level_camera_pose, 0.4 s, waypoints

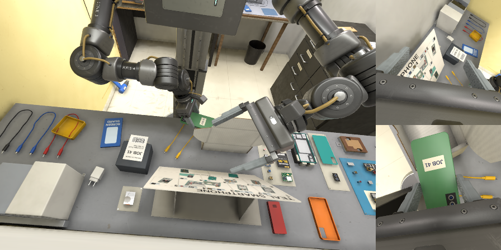R 72 611 443, 38 92 -10, -30 2 -95, 70. L 112 340 177, -80 57 -18, -26 -7 96, 110. Base. Camera 1584, 6 83 55, 100 -7 0
R518653361538592490470502405070 L528585294420557482474493596110 B500500500

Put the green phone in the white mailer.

R551654356538593498494500400066
